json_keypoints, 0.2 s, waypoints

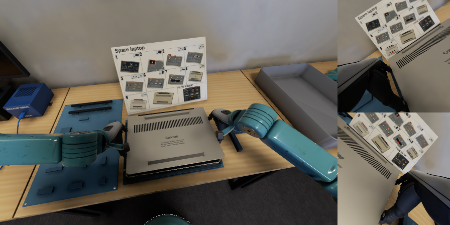R 494 -169 48, -1 4 -100, 98 20 -1, 65, tips 15 -7 124, 16 103 125, 6 43 75. L 420 179 51, 4 -19 -98, -98 -21 0, 65, tips 15 7 123, 15 -102 125, 6 -43 74. Base. Camera 180 4 528, 63 3 -77, 4 -100 0
{"right": {"points": [495.7, -173.2, 168.1, 452.4, -177.5, 48.4, 535.8, -160.4, 47.9], "thumb": [14.5, -7.2, 123.6], "index": [15.8, 102.7, 124.8], "middle": [6.1, 43.3, 74.6]}, "left": {"points": [415.3, 201.6, 168.2, 379.0, 169.6, 50.5, 461.7, 187.8, 50.5], "thumb": [14.6, 7.2, 123.4], "index": [15.2, -101.7, 125.0], "middle": [6.3, -43.2, 73.7]}, "base": [0.0, 0.0, 0.000]}

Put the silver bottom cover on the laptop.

{"right": {"points": [490.8, -158.0, 160.1, 447.7, -160.9, 40.5, 530.1, -143.4, 40.0], "thumb": [27.7, -5.3, 123.6], "index": [21.6, 103.9, 125.0], "middle": [6.0, 42.9, 74.6]}, "left": {"points": [413.6, 202.4, 161.3, 378.3, 170.0, 43.9, 458.7, 186.8, 43.8], "thumb": [28.1, 5.2, 123.4], "index": [20.2, -102.8, 124.8], "middle": [6.3, -43.3, 73.5]}}
